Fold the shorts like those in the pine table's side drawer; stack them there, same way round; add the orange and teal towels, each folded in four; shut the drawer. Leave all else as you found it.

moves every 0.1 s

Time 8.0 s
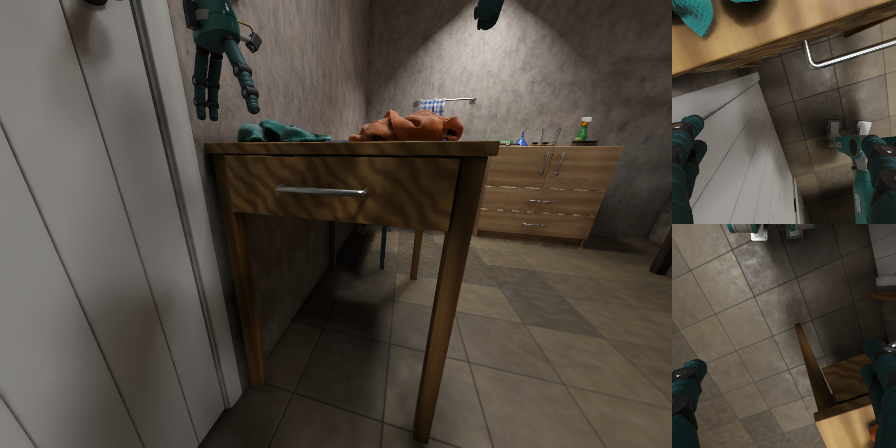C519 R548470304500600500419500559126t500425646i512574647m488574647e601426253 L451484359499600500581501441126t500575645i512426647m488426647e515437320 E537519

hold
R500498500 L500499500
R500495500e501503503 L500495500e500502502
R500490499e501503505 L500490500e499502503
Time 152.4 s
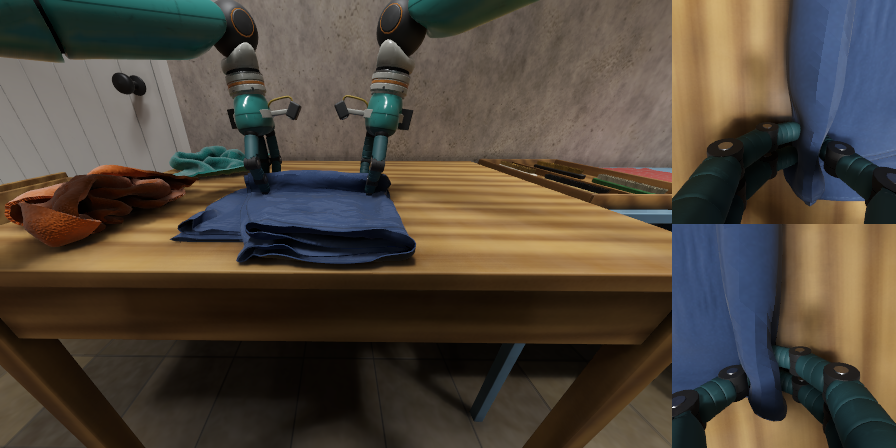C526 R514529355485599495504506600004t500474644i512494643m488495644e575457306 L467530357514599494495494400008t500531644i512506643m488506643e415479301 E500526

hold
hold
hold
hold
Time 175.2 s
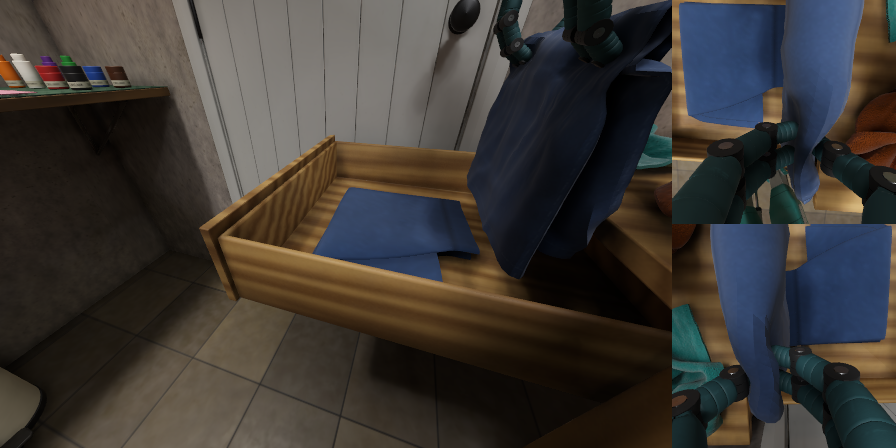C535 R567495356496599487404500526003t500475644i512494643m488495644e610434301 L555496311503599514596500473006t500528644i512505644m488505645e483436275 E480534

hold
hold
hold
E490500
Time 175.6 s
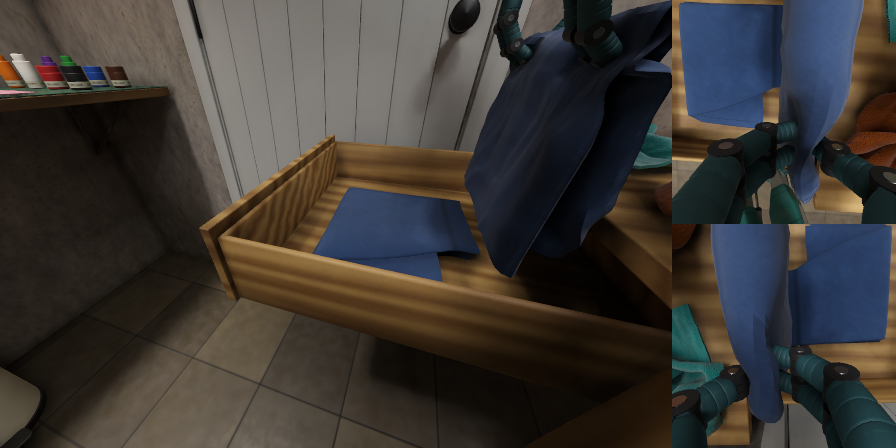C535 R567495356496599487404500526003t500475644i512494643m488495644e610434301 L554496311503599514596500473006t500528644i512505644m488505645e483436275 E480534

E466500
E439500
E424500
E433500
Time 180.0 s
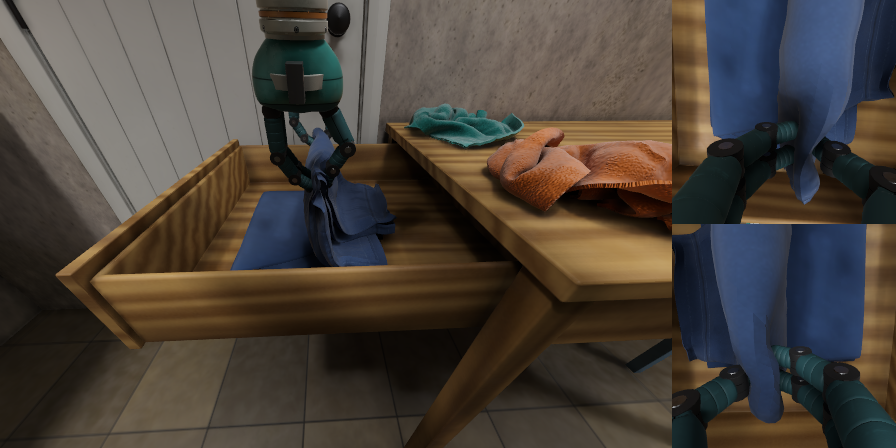C535 R485531369501599487400500492003t500475644i512494643m488495644e547444345 L489532323499599514600500508006t500528644i512505644m488505645e437451267 E460534

R485513499 L484513500
R485512500 L485513499
R485512499 L485512499e490503497
R484512499 L484512499e490503497
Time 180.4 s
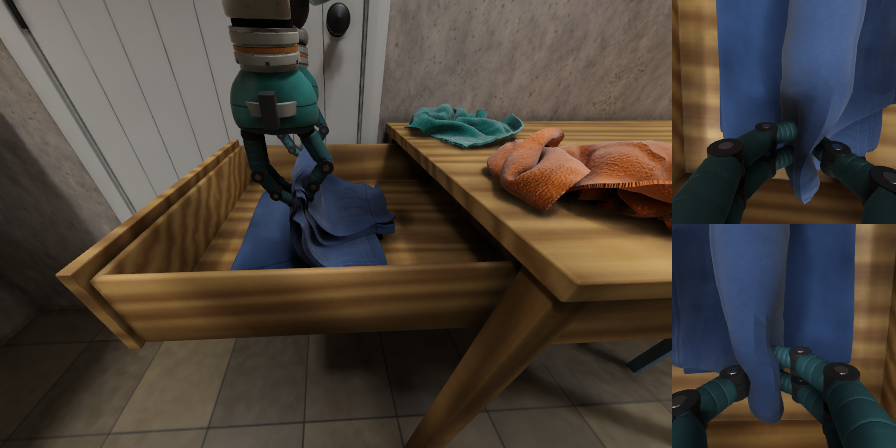C535 R478536369501599487400500492003t500475644i512494643m488495644e539447345 L482537322498599514600500508006t500528644i512505644m488505645e432453266 E460534

R485512499 L485512499e490505497
R488510500 L488510499e492506498
R491507500 L491507499e494504498
R495504500 L495503500e497502499
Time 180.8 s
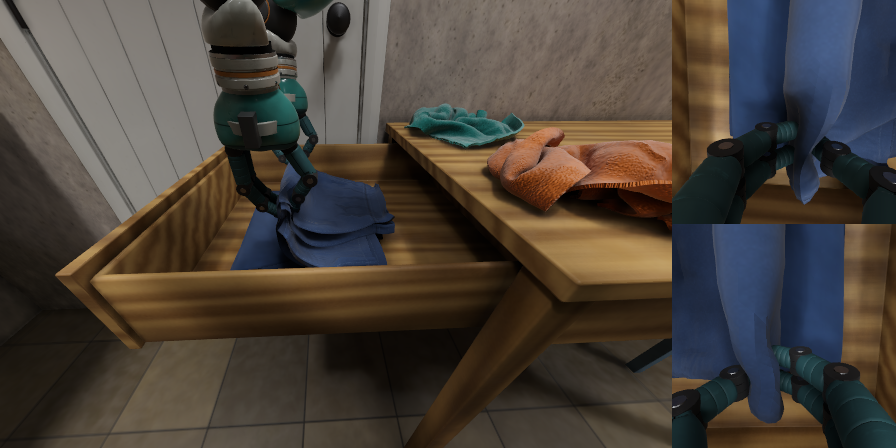C535 R473540369501599487400500492003t500475644i512494644m488495644e533450345 L477541322498599514600500508006t500528644i512505644m488505645e429455265 E460534

R499501500499500500500 L498501500
hold
hold
hold
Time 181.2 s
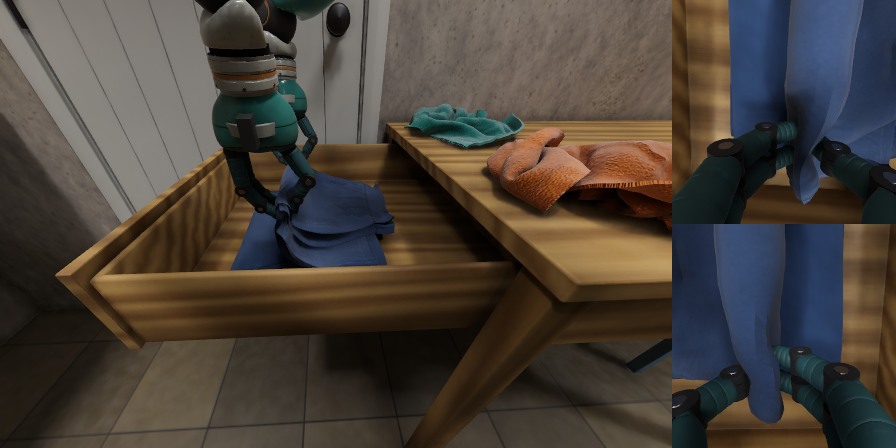C535 R473540369501599486400500492003t500475644i512494644m488495644e533451345 L477541322498599514600500508006t500528644i512505644m488505645e429455265 E460534

R497503499 L497502500
R493506499 L494506500
R489510499 L490510500
R487512500 L487512500
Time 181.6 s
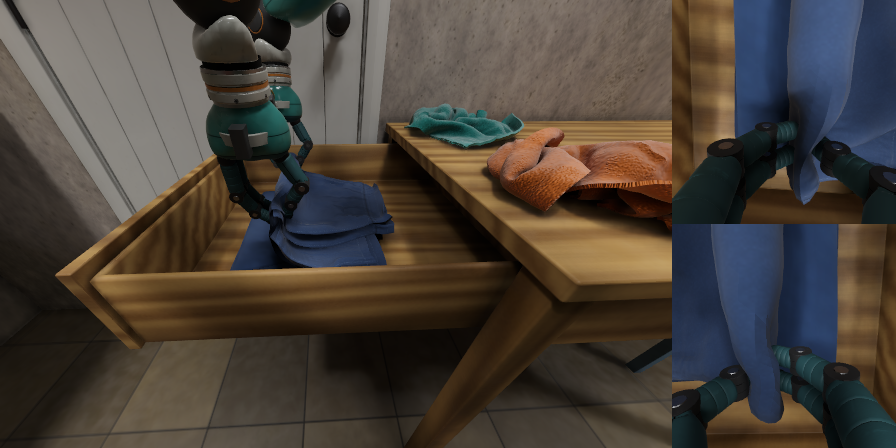C535 R470543368501599486400500492003t500475644i512494644m488495644e530453345 L474544322498599514600500508006t500528644i512505644m488505645e427457264 E460534

R486513499 L485513499
R486513499 L486514499
R487514499 L486514499
R487515500 L487514499e495506498
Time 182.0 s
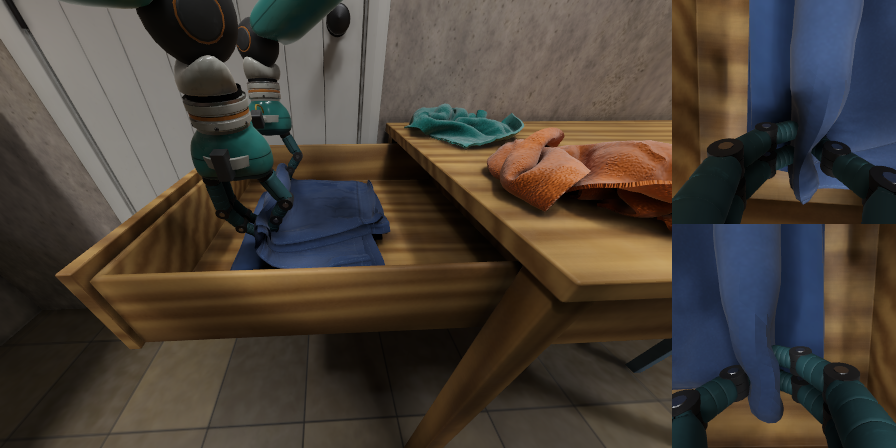C535 R464549368501599486400500492003t500475644i512494644m488495644e523458343 L468550321498599514600500508006t500528644i512504644m488505645e424460263 E460534

R488516500 L488515499e496506498
R489515499 L489515499499500500500e496509498
R491513499 L491513499e496510498
R493509500 L493509500e498506499
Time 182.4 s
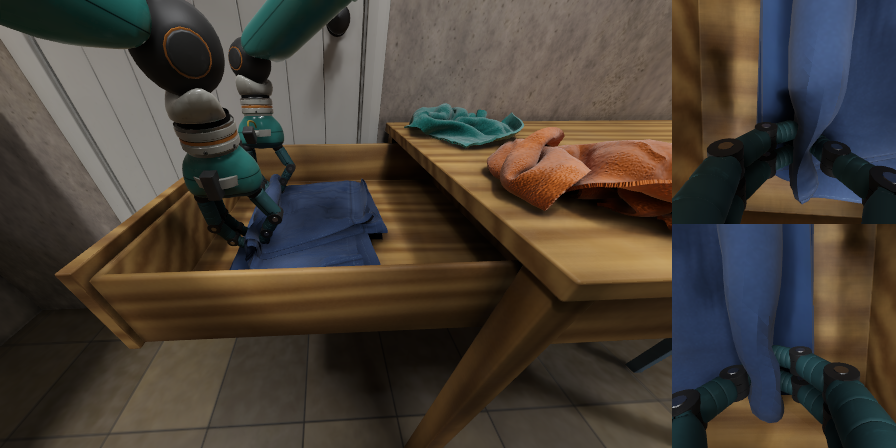C535 R460555368501599486400500492003t500475644i512494644m488495644e518464341 L464556321499599514600500508006t500528644i512504644m488504645e422464262 E460534

R496504500 L496505500i500516490e499502499
Le500501500
hold
hold
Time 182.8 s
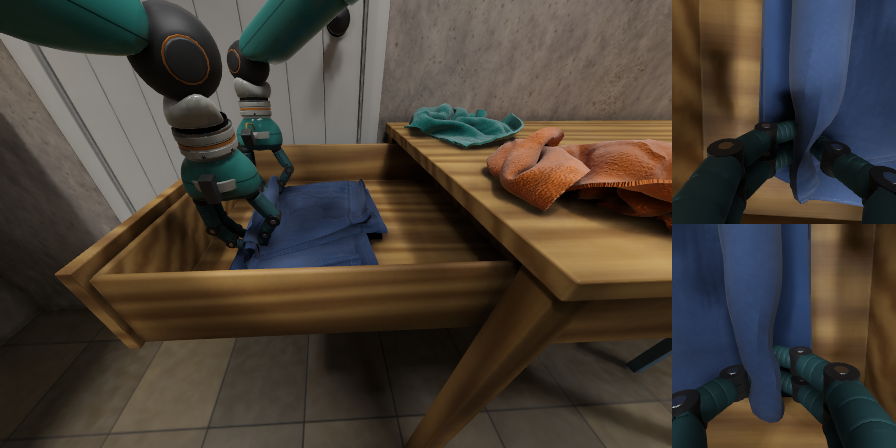C535 R459556368501599486400500492003t500475644i512494644m488495644e516465341 L463556321499599514600500508006t500527644i512504644m488504645e421464262 E460534

L499501500
hold
hold
hold
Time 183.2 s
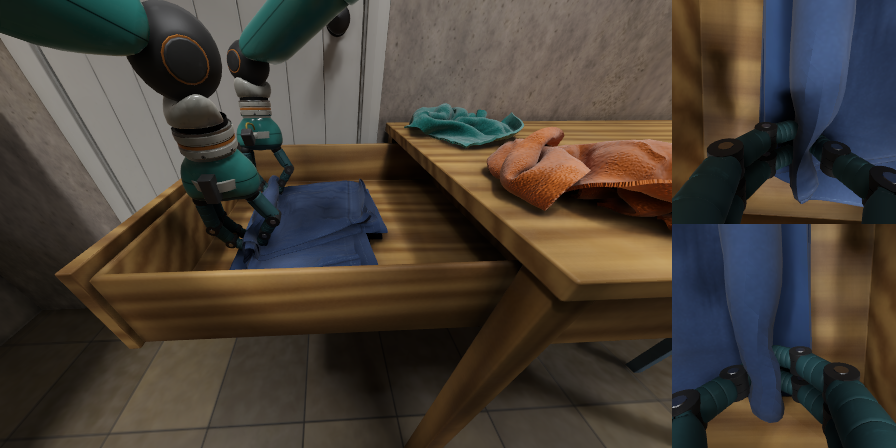C535 R459556368501599486400500492003t500475644i512494644m488495644e516465341 L463556321499599514600500508006t500527644i512504644m488504645e421464262 E460534

hold
hold
hold
hold
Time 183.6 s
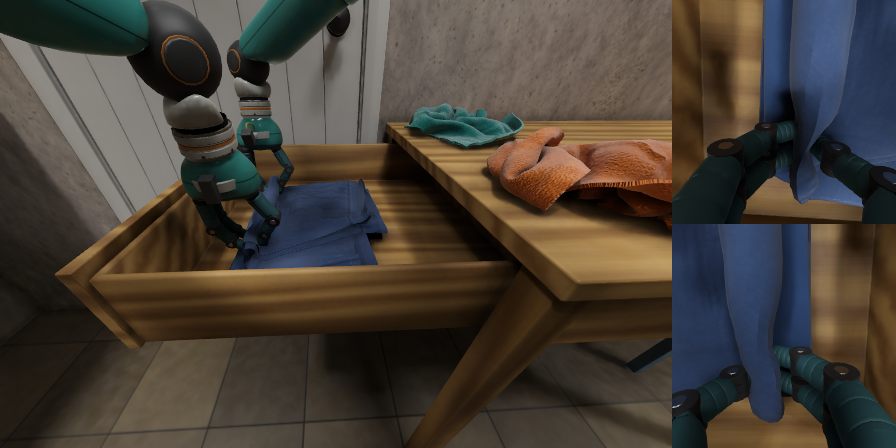C535 R459556368501599486400500492003t500475644i512494644m488495644e516465341 L463556321499599514600500508006t500527644i512504644m488504645e421464262 E460534

hold
hold
hold
hold
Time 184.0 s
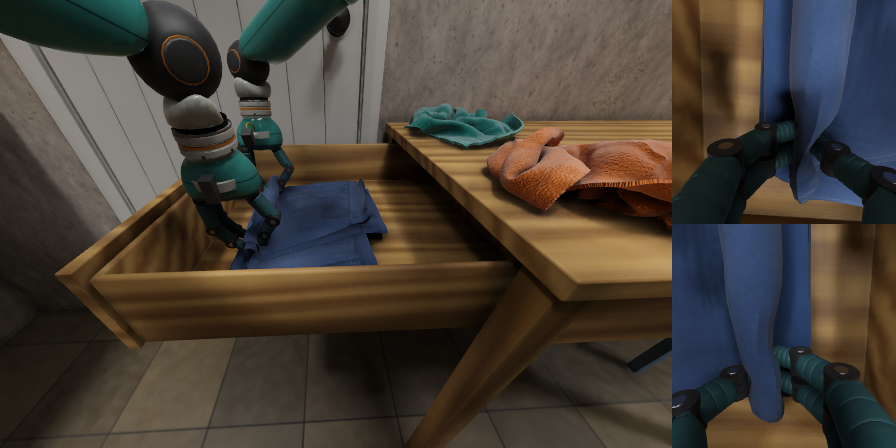C535 R459556368501599486400500492003t500475644i512494644m488495644e516465341 L463556321499599514600500508006t500527644i512504644m488504645e421464262 E460534

hold
hold
hold
Rt500521493i500489493m500489493 L499500500t500478493i500512492m500512492
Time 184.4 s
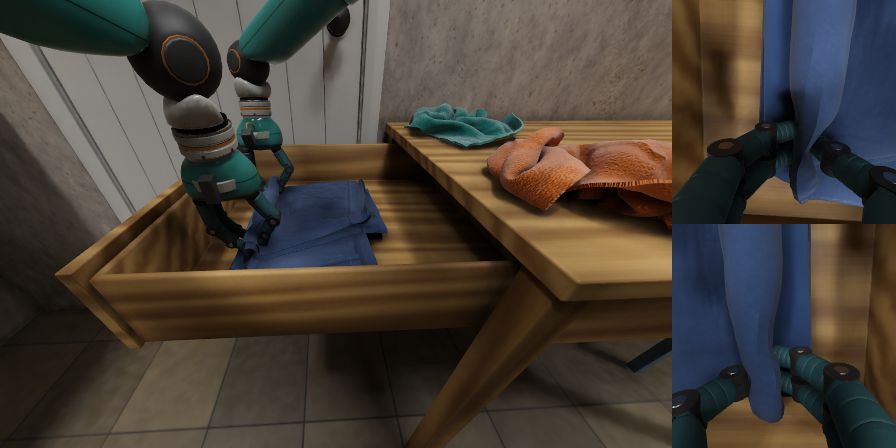C535 R459556368501599486400500492003t500475644i512494644m488495644e516465341 L463556321499599514600500508006t500527644i512504644m488504645e421464262 E460534

R500498500t500510497i500508500m500507500 L499498500t500489497i500494499m500494499
R500497500t500495501i500527503m500528503 L499497500t500503501i500473503m500475502
R499496500t500488502i500538503m500533503 L500497500t500510501i500468502m500463501
Rt500485502i500535501m500530501 L500497501t500513502i500471501m500466500
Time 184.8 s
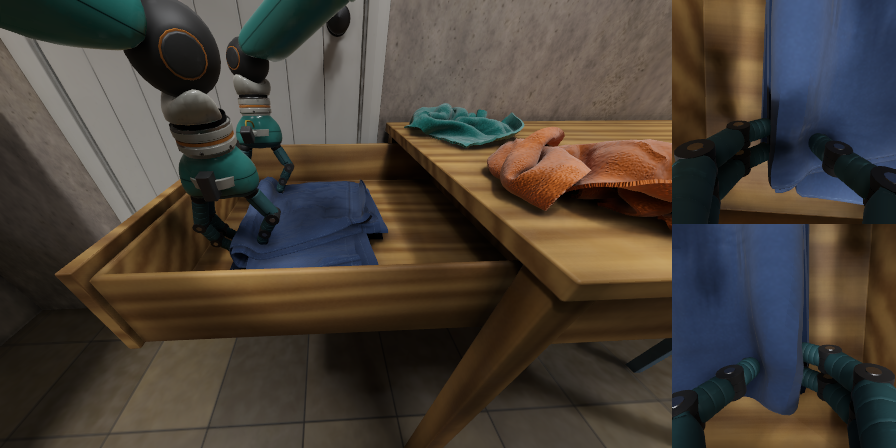C535 R459554368501599486400500492037t500468645i512524647m488522647e517465341 L463555321499599514600500508038t500532645i512478647m488477647e421464262 E460534

Rm500520500 Li500480500m500480500
R500499501t500497500i500508499m500510499 L500499500t500503501i500490500m500493500
Ri500501500m500504500 L500499500
R499499500i500498500 L499499500t500499500
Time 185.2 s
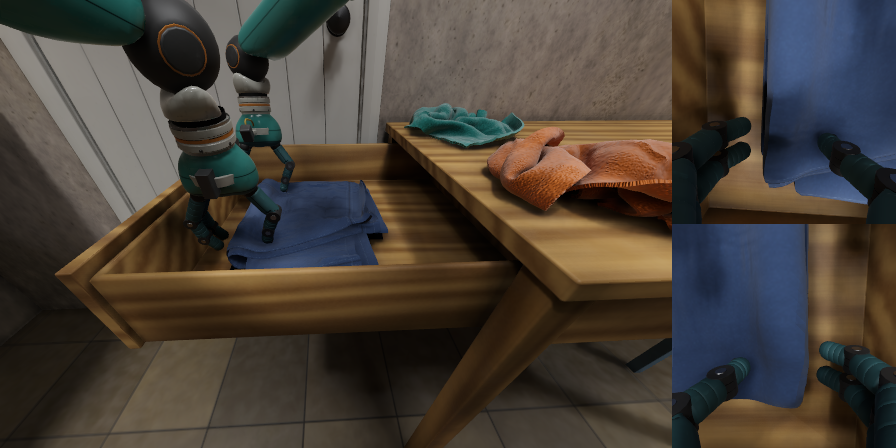C535 R459554368501599486400500492056t500463645i512537646m488536646e517464341 L463555321498599514600500508056t500537646i512465647m488464647e421463262 E460534

L499499500
R499499500
L500499500
R499499500 L499499500
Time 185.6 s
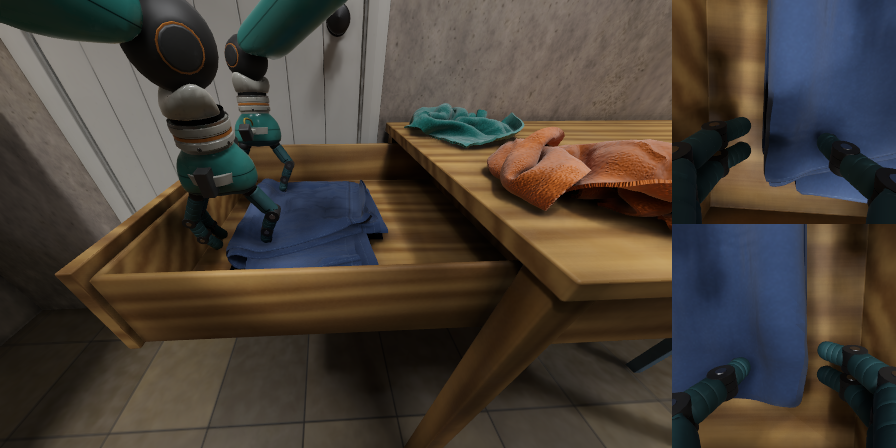C535 R459554368501599486400500492056t500463645i512536646m488536647e517464341 L463554321498599514600500508055t500537646i512464647m488464647e421463261 E460534

L499499500
R499499500 L500499500
R500498500 L500498500
R499494500 L499494500
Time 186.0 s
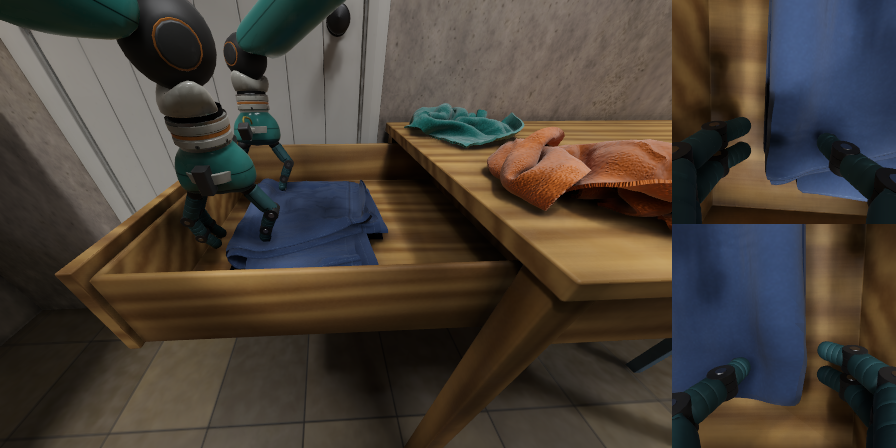C535 R459553368501599486400500492056t500463645i512536646m488536647e516464341 L462554321498599514600500508055t500537646i512464647m488464647e421463261 E460534

R499490500 L499490500
R499487500 L499488500
R499488500 L499487499
R498488500e499490499 L498487500
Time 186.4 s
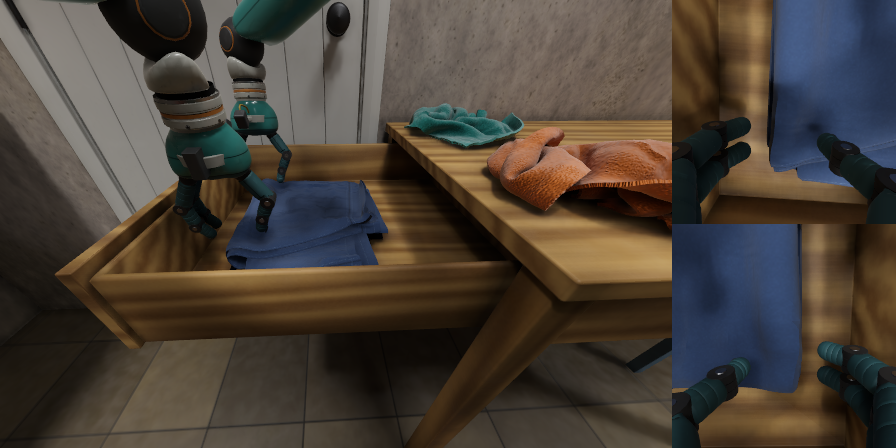C535 R458548368501599486400500492056t500463645i512536646m488536647e517461341 L462548321499599514600500508055t500537646i512464647m488464647e419460261 E460534

R498486500 L498487500
R500480499 L501480500e498485498
R503473500 L503473500e499481498
R504469500 L503469500e498481497
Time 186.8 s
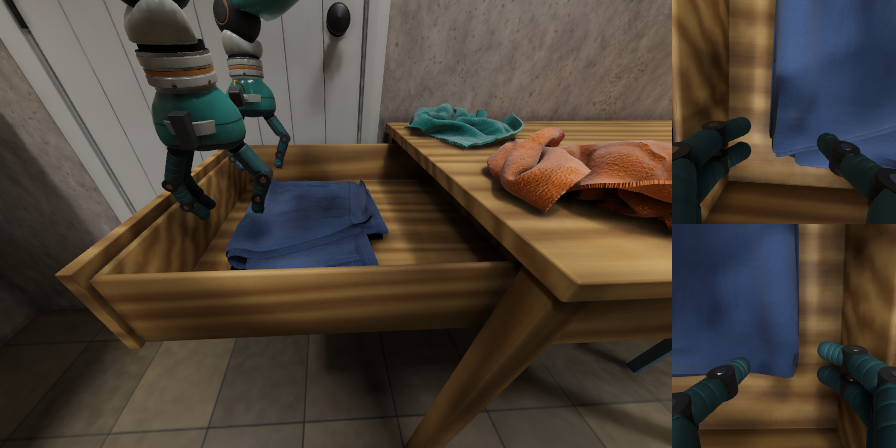C535 R459538368501599486400500492056t500463645i512536646m488536647e519455342 L462539321499599514600500508055t500537646i512464647m488464647e418454260 E460534

R503469500 L503470500e499481497
R503470500 L503470500
R503471500 L503471500
R502482500 L502482500
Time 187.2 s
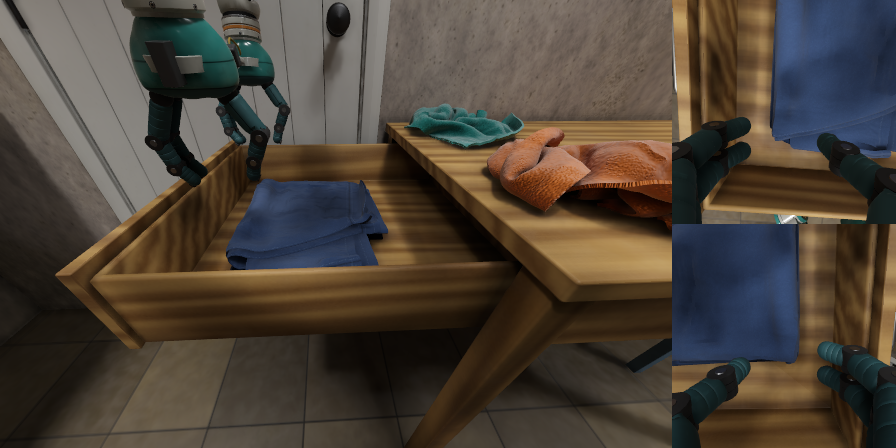C535 R460526368501599486400500492056t500463645i512536646m488536647e523447342 L464527321499599514600500508055t500537646i512464647m488464647e418446259 E460534

R500494500
hold
hold
R500499500 L500500500
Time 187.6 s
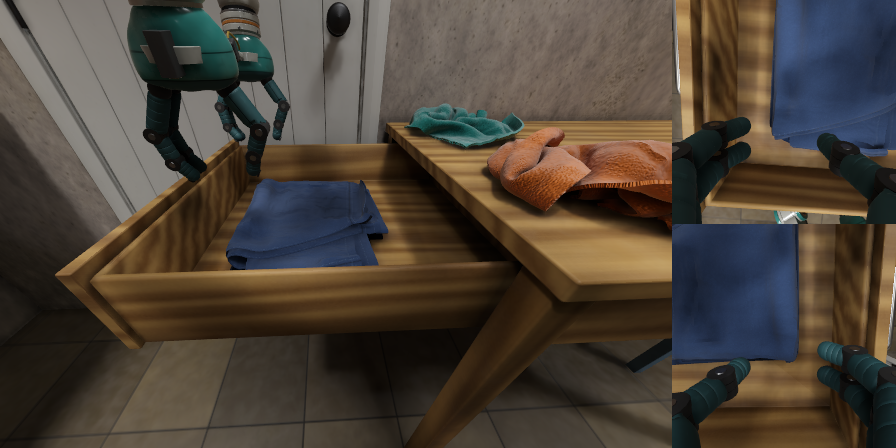C535 R460525368501599486400500492056t500463645i512536646m488536647e523447342 L464526321499599514600500508055t500537646i512464647m488464647e418446259 E460534

R500493500501500500500e505504502 L500494500e497505498
R499484501e509506502 L500485501501500500500e495507496
R499475502501500501500e509504500 L500476501e495504494
R500470501501500501500e506501498 L500471500501500501500e498502494
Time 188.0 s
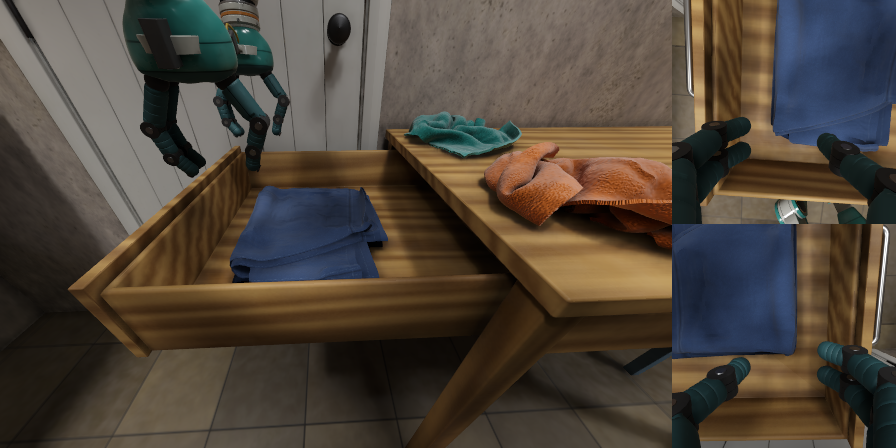C535 R460522367500599487400499491056t500463645i512536646m488536647e526454342 L464524321498599515600501508055t500537646i512464647m488464647e417453257 E460534

R500471501e503496495 L500473501e502496494
R500479500e498494492 L500480500e505494494
R499480500500500500500e496492490 L499480500e506492493
R499479501e495490488 L500479501501500500500e508491492
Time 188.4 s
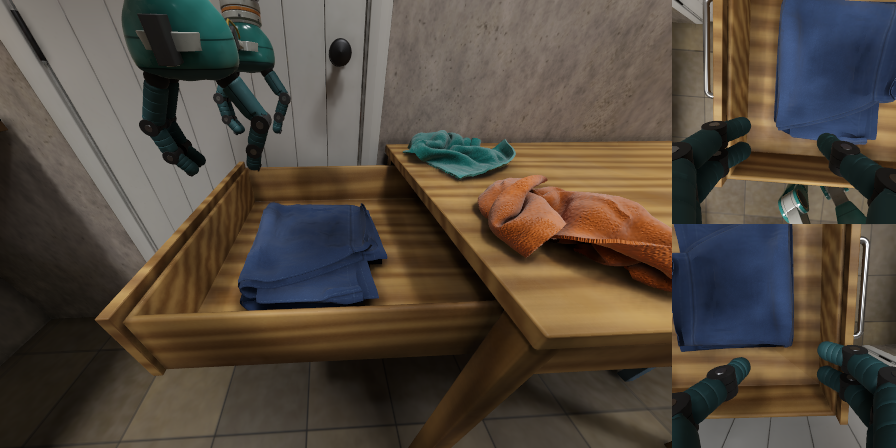C535 R461522367499599488400498492056t500463645i512536646m488536647e527462338 L464524320497599515600501508055t500537646i512464647m488464647e419461253 E460534

R500482500501500500500e493491486 L501482500e510492491
R500482500e490491482 L500483500e512493490
R500484500500500500500e484491476 L500483499e515497489
R501493499499500499500e471492466 L501490499499500499500e519502488
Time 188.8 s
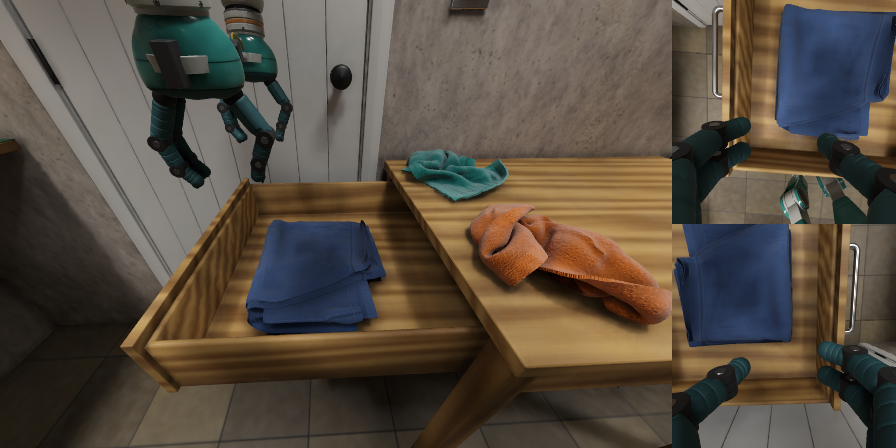C535 R461527366499599488400498492056t500463645i512536646m488536647e523470329 L465528319498599516600501508055t500537646i512464647m488464647e425470248 E460534

R501504499498500498500e458492458 L501500499498500499500e519510490
R501510498498500498500e467496470 L501507499498500499500e512514495
R501511498e486502490
Re499501501
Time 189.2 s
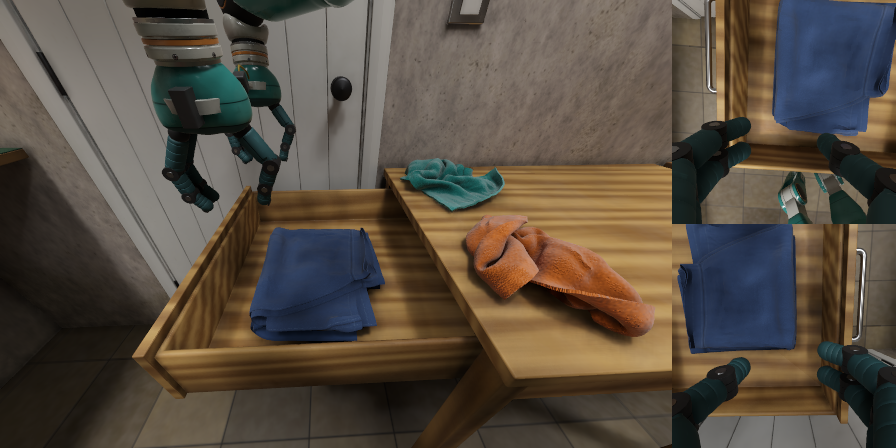C535 R462535365502599485400500492056t500463645i512536646m488536647e511473317 L466535319499599513600500508055t500537646i512464647m488464647e431479245 E460534

hold
hold
R503496500501501501500t500492500i500509500m500509500 L500498500501500500500t500507500i500493500m500493500
R509493499501503501500t500483500i500517500m500517500 L501496501
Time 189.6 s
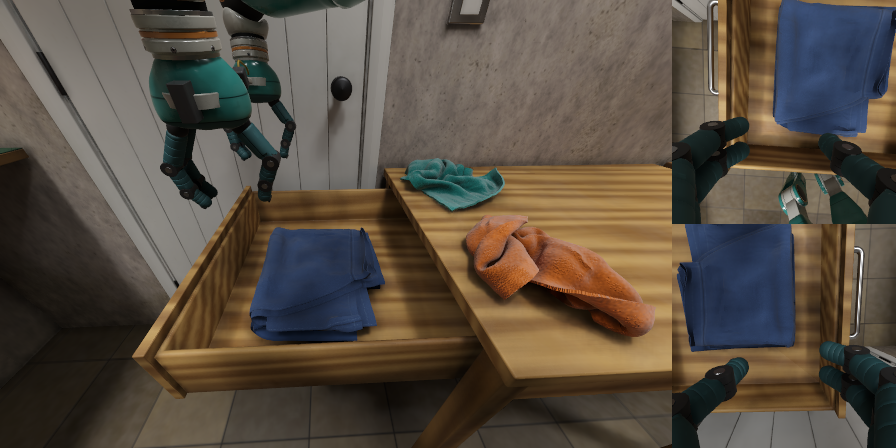C535 R463533365501599487400500493064t500459645i512540646m488540647e515474320 L466534319499599514600500508062t500540646i512461647m488461647e431479245 E460534

R515492499501504501500 L502495502501500501500
R519488497502505502500 L504494503502501501500
R525485495502507503500i500504500 L504493503503502501500
R532483494502509503500 L505492504503502502500
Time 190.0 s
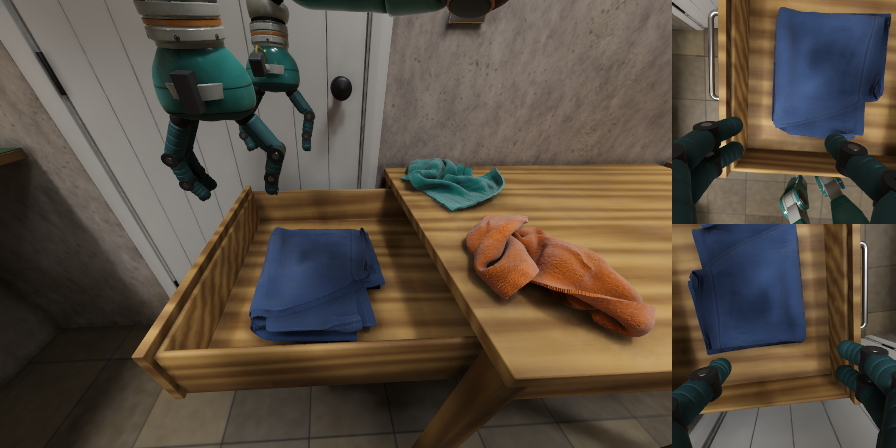C535 R472529364497599489400497502089t500446645i512553646m488552647e534477329 L467532320498598517600501506069t500543646i512458647m488458647e431478246 E460534

R536480493503510503500 L506491505503501502500
R539478492503510504500 L507490506504502502500
R540478491503511504500 L507489506504502502500
R540479490503511504500 L507489505504502502500
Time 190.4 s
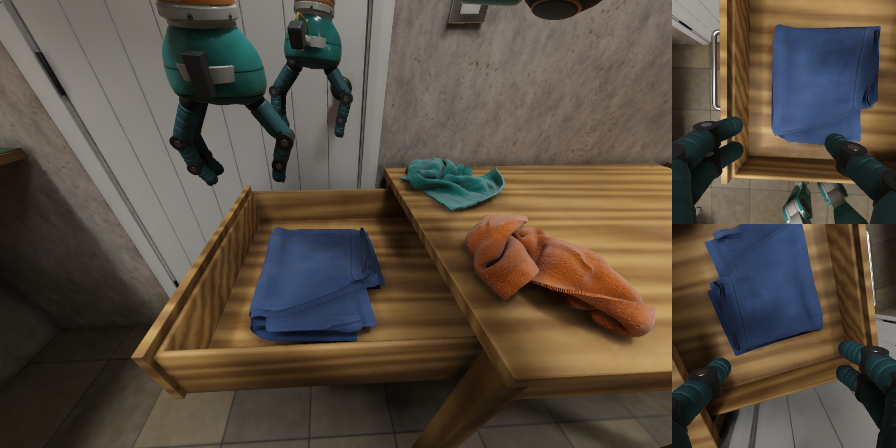C535 R489520361490599496402491518090t500446645i512553646m488553647e559477333 L470528323495597522600504504069t500543646i512458647m488458647e432475247 E460534

R540481489502511503500 L506490505504502502500
R540483488501511503500e550487493 L506490506504502502500
R539487485498512503500e548486490 L506490506503502502500
R540491481495513503500e547486487 L507490505503502501500
